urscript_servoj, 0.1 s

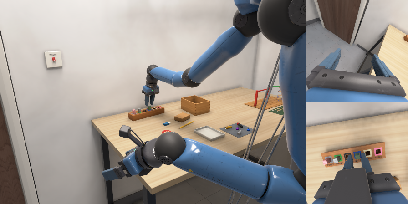R joints 41 42 53 -1 -80 2, 566 -637 82, 18 -17 -97, -68 -73 0, 27. L joints -1 -21 129 25 -56 159, 465 131 143, 76 -36 -54, -36 -93 12, 94. Torso joints 651. Base. Camera 224 672 530, 22 -92 -31, -97 -23 -2
servoj([0.7099, 0.7260, 0.9304, -0.0130, -1.4045, 0.0408]) # right
rq_move(182) # right
servoj([-0.0157, -0.3737, 2.2512, 0.4398, -0.9714, 2.7789]) # left
rq_move(0) # left
set_torso([0.651])
set_base([0.000, 0.000, 0.0000])

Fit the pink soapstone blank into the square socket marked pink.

servoj([0.6768, 0.7321, 0.9553, -0.0219, -1.4383, 0.0734]) # right
servoj([-0.0151, -0.3724, 2.2495, 0.4403, -0.9717, 2.7783]) # left
set_base([0.000, 0.000, 0.0003])
